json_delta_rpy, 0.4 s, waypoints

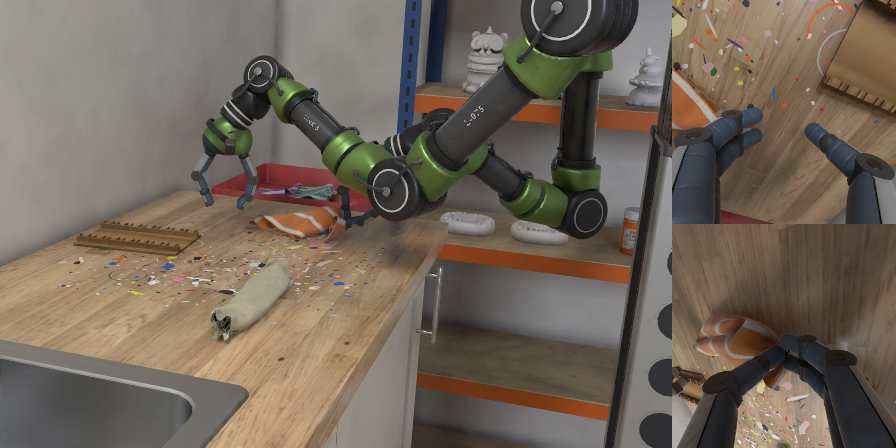R 449 -51 950, 43 0 -90, -90 0 -43, 0, tips 0 -8 145, 12 5 147, -12 4 146. L 675 27 977, 3 0 -100, 92 39 3, 42, tips 0 30 145, 12 -29 147, -12 -29 147. Base. Camera 76 1323 1330, 27 -92 -27, -95 -29 5

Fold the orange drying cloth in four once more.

{"right": {"position": {"x": -0.1, "y": -0.1, "z": -0.2}, "rotation": {"roll": -0.1, "pitch": 0.4, "yaw": 0.0}, "grip": 0.21, "thumb": {"thumb_x": 0.0, "thumb_y": -16.6, "thumb_z": 0.5}, "index": {"index_x": 0.0, "index_y": 18.3, "index_z": -0.5}, "middle": {"middle_x": 0.0, "middle_y": 18.5, "middle_z": 0.8}}, "left": {"position": {"x": 0.4, "y": -0.5, "z": -0.5}, "rotation": {"roll": 0.0, "pitch": 0.4, "yaw": 0.7}, "grip": 0.34, "index": {"index_x": 0.0, "index_y": -0.1, "index_z": 0.1}, "middle": {"middle_x": 0.0, "middle_y": -0.5, "middle_z": 0.6}}, "base": {"forward": 0.1, "left": 0.4, "turn_left": 0.0}}
